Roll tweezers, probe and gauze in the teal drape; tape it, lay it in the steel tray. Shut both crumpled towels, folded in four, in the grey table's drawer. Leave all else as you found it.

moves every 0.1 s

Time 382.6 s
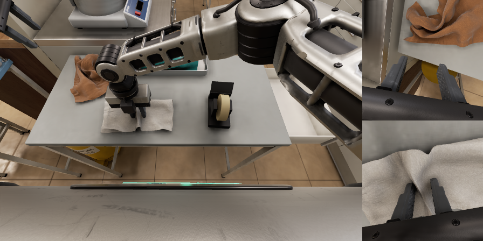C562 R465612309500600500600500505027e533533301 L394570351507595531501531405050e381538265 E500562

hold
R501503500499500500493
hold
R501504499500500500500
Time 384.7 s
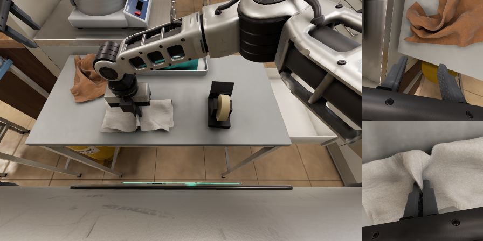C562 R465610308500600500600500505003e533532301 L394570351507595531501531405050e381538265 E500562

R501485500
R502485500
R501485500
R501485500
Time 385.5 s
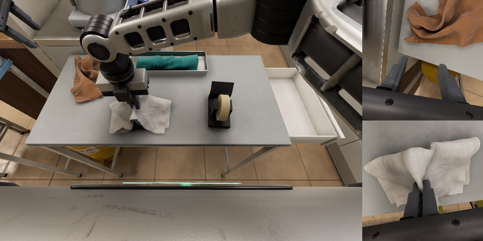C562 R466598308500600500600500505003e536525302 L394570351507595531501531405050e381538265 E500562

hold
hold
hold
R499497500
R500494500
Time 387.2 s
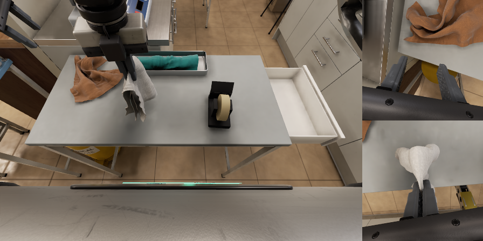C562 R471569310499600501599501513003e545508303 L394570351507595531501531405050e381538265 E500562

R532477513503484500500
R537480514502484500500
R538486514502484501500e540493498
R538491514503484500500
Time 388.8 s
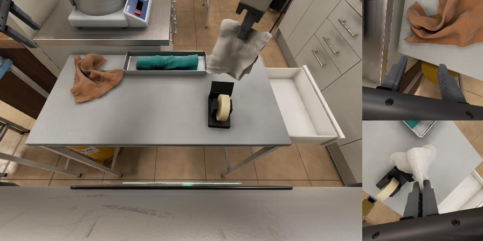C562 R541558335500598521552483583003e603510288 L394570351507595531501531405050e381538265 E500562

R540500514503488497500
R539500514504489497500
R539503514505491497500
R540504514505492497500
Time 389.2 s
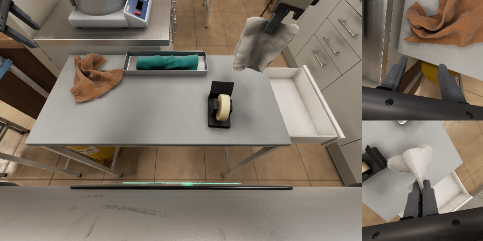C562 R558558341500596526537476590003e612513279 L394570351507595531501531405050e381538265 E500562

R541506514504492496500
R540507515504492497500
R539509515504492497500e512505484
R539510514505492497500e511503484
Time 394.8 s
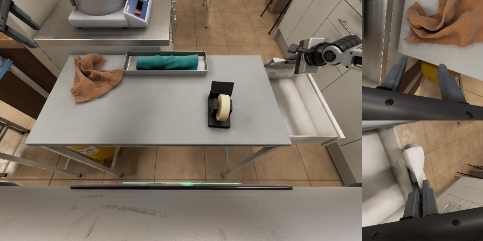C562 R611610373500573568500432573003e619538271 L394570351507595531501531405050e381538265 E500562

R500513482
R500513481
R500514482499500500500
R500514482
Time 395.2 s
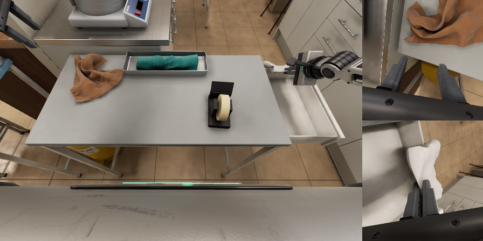C562 R611616364500574568500432574003e622540265 L394570351507595531501531405050e381538265 E500562

R500514481
R500513481499500500500
R500511481498500500500
R500510481497500500500
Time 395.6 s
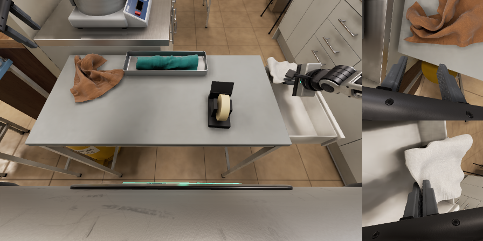C562 R611622356500575566500434575003e624541260 L394570351507595531501531405050e381538265 E500562

R500509482497499500500
R500508484497500500500
R500507486498500500500
R501505489498500500500
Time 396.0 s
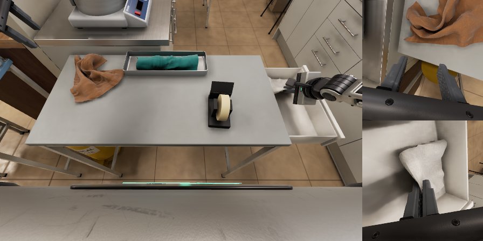C562 R611626348500578563500437578003e625541257 L394570351507595531501531405050e381538265 E500562

R500503491
R500502493
R500502495499500500500
R500501497
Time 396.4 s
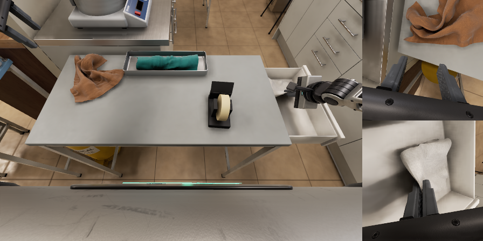C562 R611627345500579562500438579003e626540255 L394570351507595531501531405050e381538265 E500562

hold
hold
hold
R500501498499500500500
R499501496498500500500
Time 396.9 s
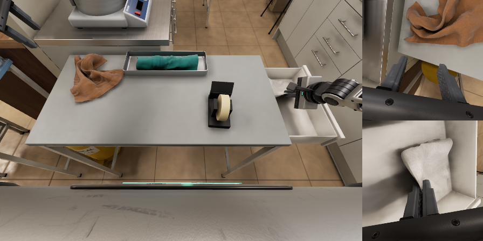C562 R611627344500579561500439579003e626540255 L394570351507595531501531405050e381538265 E500562

R500501492497500500500
R500501488495500500500
R499502484493500500500
R499503481492500500500
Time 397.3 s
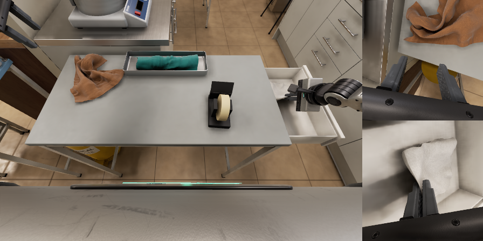C562 R611628339500584555500445584003e627538254 L394570351507595531501531405050e381538265 E500562

R500503480491500500500
R500503479491500500500
R500503480492500500500
R500503480493500500500
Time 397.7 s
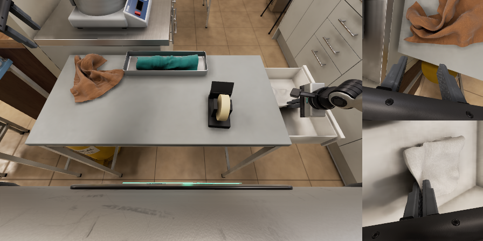C562 R611629330500590544500456590003e628536251 L394570351507595531501531405050e381538265 E500562

R500503480493499500500
R500504480493500500500
R499504481494500500500
R500504480495500500500
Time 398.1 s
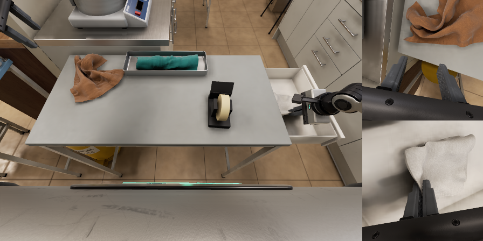C562 R611630322500594535499465594003e629535248 L394570351507595531501531405050e381538265 E500562

R501503481497500500500
R500504482
R500504482499500500500
R499504482
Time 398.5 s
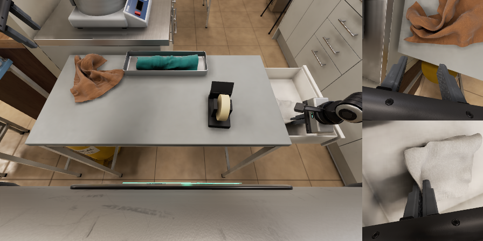C562 R611632313500595532499468595003e630534244 L394570351507595531501531405050e381538265 E500562

R500504485499500500500
R500504488
R500502492
R500501495
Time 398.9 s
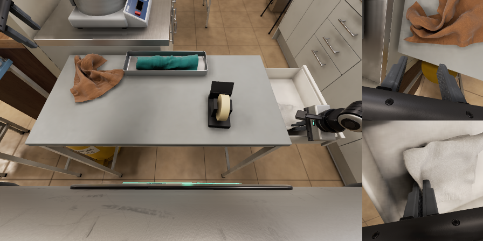C562 R611633308500595531500469595003e631533241 L394570351507595531501531405050e381538265 E500562

R500501498
hold
hold
R500500501500500500517
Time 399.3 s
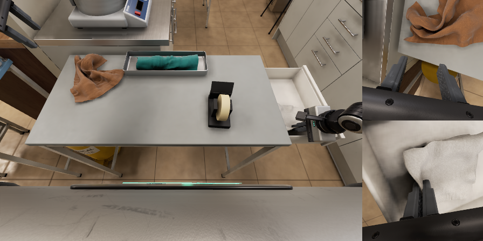C562 R611634307500595531500469595003e631532241 L394570351507595531501531405050e381538265 E500562

R500499502
R500499503
hold
R500500501
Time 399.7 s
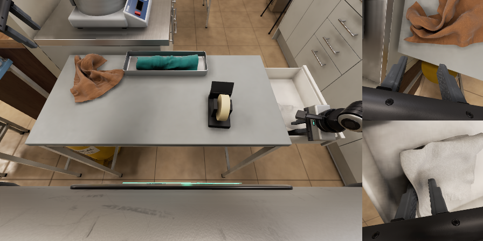C562 R611634308500595531500469595020e631533241 L394570351507595531501531405050e381538265 E500562

hold
hold
R500498500
R500495500
R500491500
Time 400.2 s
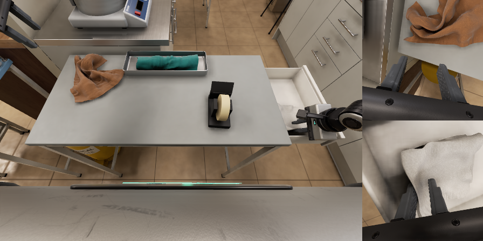C562 R611632308500595531500469595020e631532241 L394570351507595531501531405050e381538265 E500562

R500488499500500500510
R500484499
R501482499
R500480500
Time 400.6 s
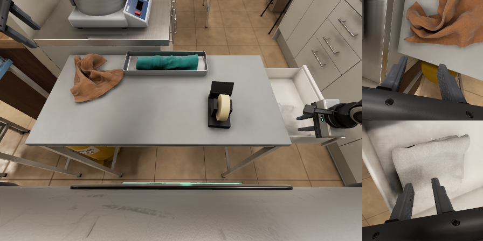C562 R611625308500595531500469595030e631529237 L394570351507595531501531405050e381538265 E500562

R500479501500500500510
R500479502
R500480502
R500480502498500501500
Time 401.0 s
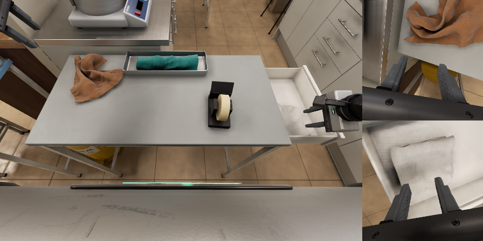C562 R611615308500595531500469595040e632527233 L394570351507595531501531405050e381538265 E500562

R499481502496500501500
R499481503496500500500
R498480503496500500500
R498480504496500500500
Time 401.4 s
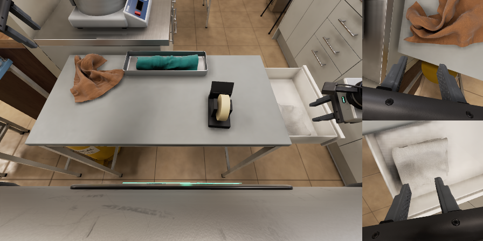C562 R611606310500597525500475597040e632526232 L394570351507595531501531405050e381538265 E500562

R498481506497500500500
R497482507497500500500
R497482507496500500500
R497485506496500500500
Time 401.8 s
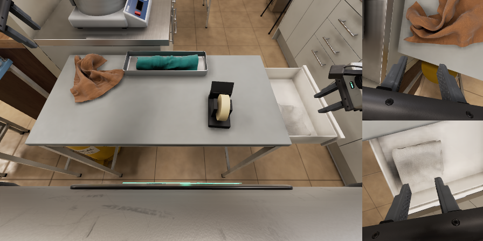C562 R610598313500598519500481598040e632526235 L394570351507595531501531405050e381538265 E500562

R498488505
R499492503499500500500
R499495502499500500500
R499498502
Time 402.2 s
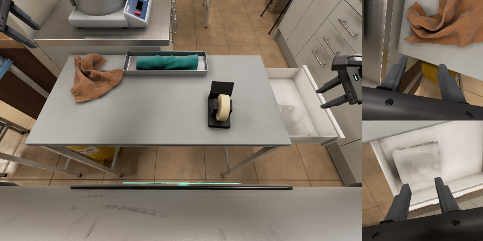C562 R609595314500598518500482598040e631526237 L394570351507595531501531405050e381538265 E500562

hold
hold
hold
R498496500499500501505 L500501499500501500494
R496492501 L501501498500501501500
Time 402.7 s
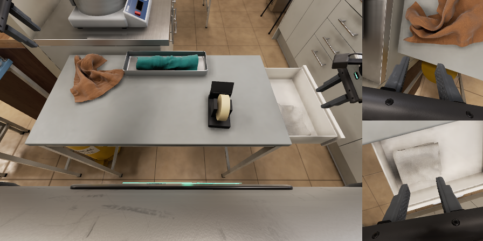C562 R608594314499599517500483599045e631527237 L394570350507595531500531405044e381538265 E500562

R493485502499500502500 L503502496499501501500
R489479503499500503500 L504504495498502501500
R483473504498499504500 L505505493497503502500
R477468504497499505500 L506506491497504502500
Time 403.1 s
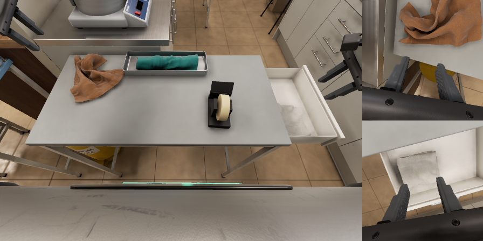C562 R602583315494599514500486599045e631526239 L396572348505596528496528404044e381538264 E500562

R472467503497499506500 L507508490497505502500
R467469502496499507500 L508510489496505502500
R463475501496499509500 L508510489496505502500
R460480500497500511500 L508511489496505503500
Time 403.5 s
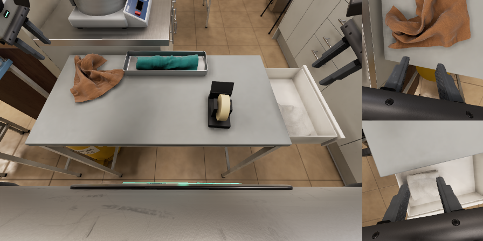C562 R587571316482598509500491600045e630527247 L399576343504597522487522403044e380539263 E500562

R456482499497500512500 L508511489496505503500
R452484498497499512500 L508512490497505502500
R449486498497499512500 L508513490497505502500
R448487498497499512500e493499522 L507513490496505503500
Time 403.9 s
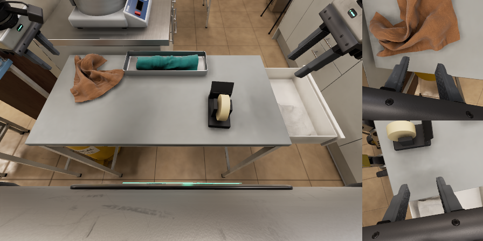C562 R565564315465593504500496600045e628527255 L403582338502599516479516404044e380540262 E500562

R447489498497499512500e492498522 L507512491496505503500
R447491497497500513500 L508513491496505502500
R449494497498500513500 L508514491496506501500
R451496498499500513500 L507515491496506500500
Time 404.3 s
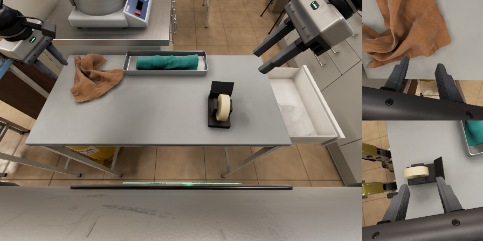C562 R542560314448585501500500600045e623528265 L406587334500599510470510405044e380542262 E500562

R451498498499500515500 L507516492497506500500
R452499498500500516500 L507518492497506500500
R453501498500500516500 L507518492497505501500
R454502497500500515500 L507518492497505501500
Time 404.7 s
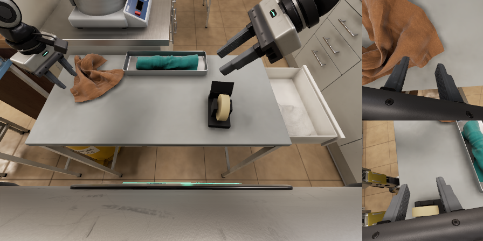C562 R521560313429571500500501600045e619533272 L409595331500600506462505408044e381544261 E500562

R458503497500500514500e489512513 L506518493496505500500
R462504498501500513500e490512511 L505517494497505500500
R470505498501500511500e490512509 L505514495498504500500
R477504498500500508500 L504510496498503500500
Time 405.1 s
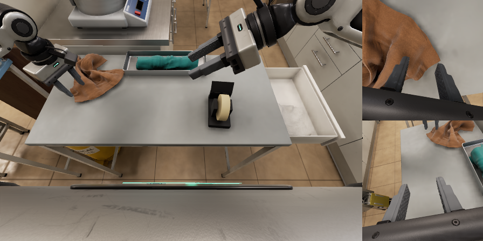C562 R505562311418557500500500600045e614539277 L412602328500600501456501410044e382546262 E500562

R485503499500500505500 L502507498499502500500
R491502500500500503500 L501505499
R496501500500500502500 L501502499500501500500
hold
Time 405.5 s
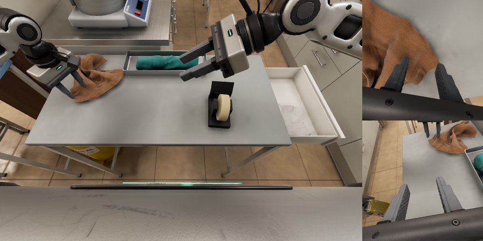C562 R501562311415553499500501600045e612541279 L412604328500600501454501411044e382547262 E500562

hold
hold
L499502501500499500503
L499506501499497500500
L499509501499497500500
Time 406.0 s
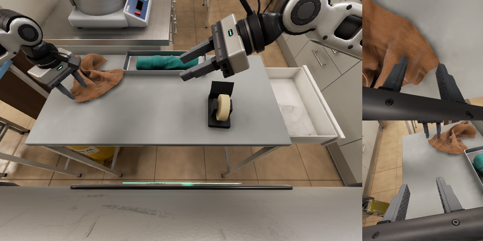C562 R501562311415553500500500600045e612541279 L412605328500600500456500410047e382548262 E500562

L499510501500497500500
L499511502500496500500
L500511502500496500500
L500509502500497500500
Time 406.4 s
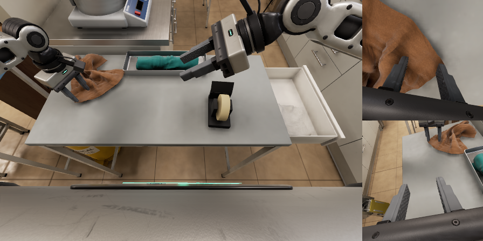C562 R501562311415553500500500600045e612541279 L412610328500600500461500408047e383549263 E500562

L499507501500497500500
L499504500500498500497
L500501500500500500509
hold
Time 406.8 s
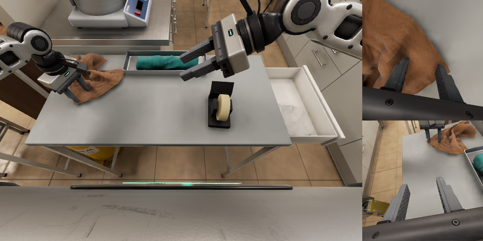C562 R501562311415553500500500600045e612541279 L411612329500600499463500407045e383550263 E500562

hold
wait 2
L500501500
L500502500
L500504500
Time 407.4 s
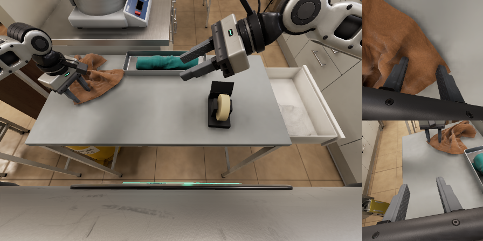C562 R501562311415553500500500600045e612541279 L411612329500600500463500407046e383550263 E500562

L500505500
L500506500500500500493
hold
L500505500
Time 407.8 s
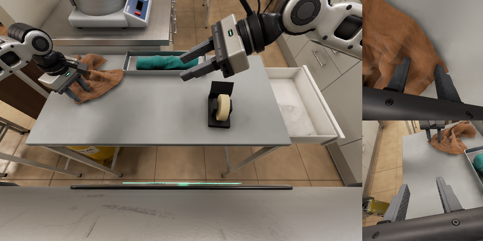C562 R501562311415553500500500600045e612541279 L411612329500600500463500407039e383550263 E500562

hold
L500505500500500500494
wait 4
L500504499
hold
L500505500
hold
hold
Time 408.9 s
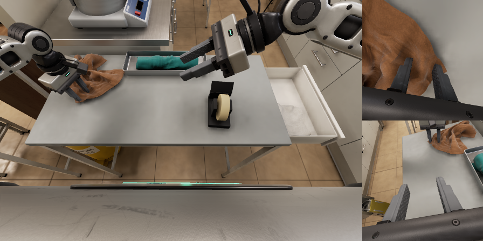C562 R501562311415553500500500600045e612541279 L411612329500600500463500407033e383550263 E500562

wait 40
L500504499500500500493
hold
L500505500
hold
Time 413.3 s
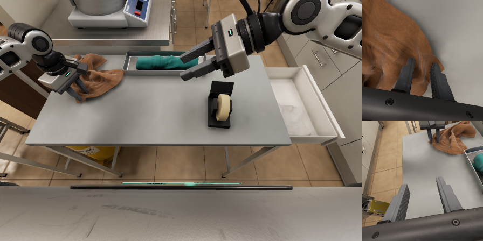C562 R501562311415553500500500600045e612541279 L411612329500600500463500407026e383550263 E500562

L500505500500500500493
hold
hold
hold
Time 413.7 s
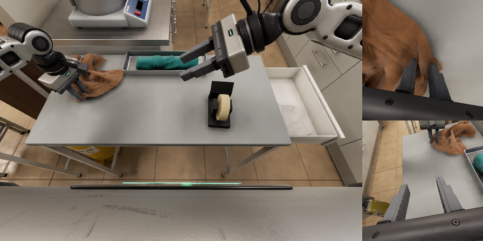C562 R501562311415553500500500600045e612541279 L411612329500600500463500407020e383550263 E500562

L500505499500500500494
hold
L500505499500500500497
hold
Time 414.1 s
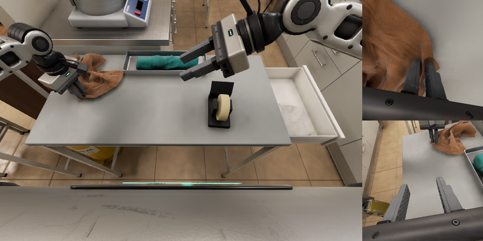C562 R501562311415553500500500600045e612541279 L411612329500600500463500407011e383550263 E500562

L500506499499500500497
hold
hold
L500505499
L500505499500500500495
